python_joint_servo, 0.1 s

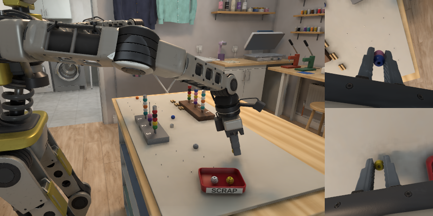R joints 87 31 -115 54 -88 57 50, 621 -303 862, 24 -10 -97, -39 -92 0, 17. L joints 97 50 -92 109 -85 91 115, 418 200 1016, 0 0 -100, -82 57 0, 18. Torso joints 440. Base. Camera 228 -818 1213, 28 90 -33, 96 -29 0
right.servo_j([1.517, 0.538, -2.006, 0.943, -1.544, 0.991, 0.871])
right.gripper.move(0.017)
left.servo_j([1.689, 0.872, -1.611, 1.911, -1.480, 1.597, 2.000])
left.gripper.move(0.018)
torso.move(0.440)
base.move(0.000, 0.000, 0.000)

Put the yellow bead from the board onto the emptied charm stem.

right.servo_j([1.626, 0.583, -2.047, 1.125, -1.557, 1.028, 0.955])
right.gripper.move(0.000)
left.servo_j([1.693, 0.872, -1.612, 1.910, -1.477, 1.597, 1.999])
left.gripper.move(0.000)
torso.move(0.439)
